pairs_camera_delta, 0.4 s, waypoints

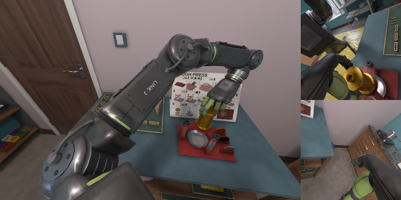R 497 291 149, 0 79 62, 78 -39 50, 96, tips 15 -12 123, 21 106 124, 4 106 125, -13 107 122, -28 104 102. L 254 38 491, 0 79 62, 81 -36 46, 70, tips 14 -5 125, 24 -89 125, 6 -90 126, -10 -42 56, -22 -42 51. Base. Head 51 38. Camera 573, 0 -79 -62

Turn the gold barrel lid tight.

R: position x=+0 y=-1 z=+1 rotation rx=-0.1 ry=+0.0 rz=-0.1 | L: position x=-1 y=+1 z=+2 rotation rx=+0.1 ry=-35.6 rz=-28.1 grip=+5 thumb thumb_x=+1 thumb_y=+3 thumb_z=+0 index index_x=+0 index_y=-3 index_z=+0 middle middle_x=+0 middle_y=-2 middle_z=+0 ring ring_x=+0 ring_y=+1 ring_z=+7 little little_x=+0 little_y=+2 little_z=+6 | base forward=+0 left=+0 turn_left=+0.0
